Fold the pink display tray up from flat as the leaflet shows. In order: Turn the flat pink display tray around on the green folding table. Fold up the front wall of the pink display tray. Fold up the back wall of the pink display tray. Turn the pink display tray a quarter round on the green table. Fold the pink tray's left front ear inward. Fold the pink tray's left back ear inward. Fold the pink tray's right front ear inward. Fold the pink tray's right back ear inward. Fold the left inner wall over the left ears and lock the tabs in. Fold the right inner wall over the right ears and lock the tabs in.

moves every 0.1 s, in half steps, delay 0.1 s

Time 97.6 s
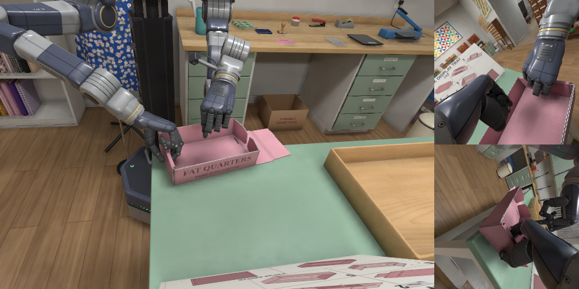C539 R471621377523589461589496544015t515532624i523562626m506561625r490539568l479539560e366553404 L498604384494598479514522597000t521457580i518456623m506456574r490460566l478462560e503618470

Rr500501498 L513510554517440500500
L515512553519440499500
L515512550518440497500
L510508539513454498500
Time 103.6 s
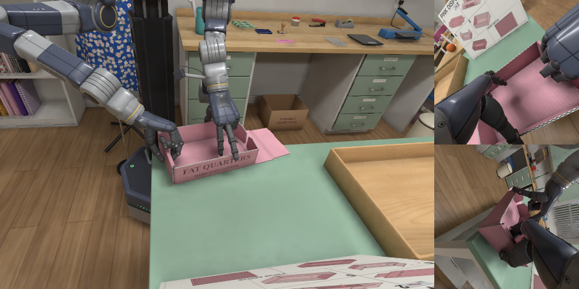C539 R471621377523589461589496544015t515532625i523562626m506561625r490540567l479539559e366553404 L504616396497600507459492591096t514530615i524394624m505345599r490460566l478461560e499618470

Lm498508509
Lm498511511
Lm497512512
hold
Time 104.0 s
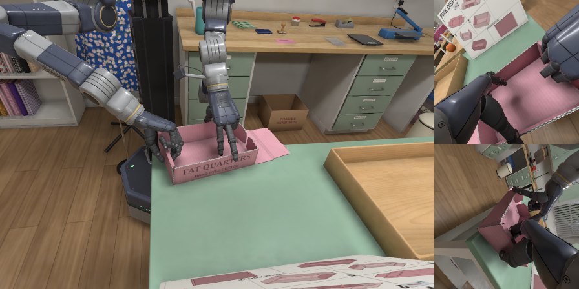C539 R471621377523589461589496544015t515532625i523562626m506561625r490540567l479539559e366553404 L504616395496600507459492591096t514529615i524394624m504348603r490460566l478461560e499618470

Lm498508508
Lm499504504
Rt500501500i500499500
R501498502500502500500t501508498i500496499m500497499r500501498l500500499 L502504503
R501498502500504500500t500503500i500497500m500497500r500501499l500499500 L503504501
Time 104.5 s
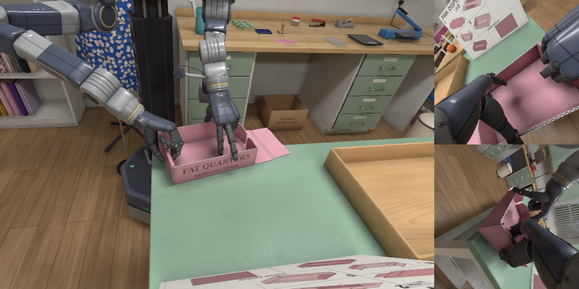C539 R471621377523589461589496544015t515532625i523562626m506561625r490540567l479539559e366553404 L504616395497600506460493591096t513529615i524394624m503351607r490460566l478461560e499618470

Rt501509497i499495498m500496498r500500498l500500499
Rt501517494i499493497m499493497r500500497l500500497 L503504501m501497496
R502500503t499500500i500501500m500500501r500500501l500500501 L503504501m503494493
Rt500499500m500502501 Lm504491490
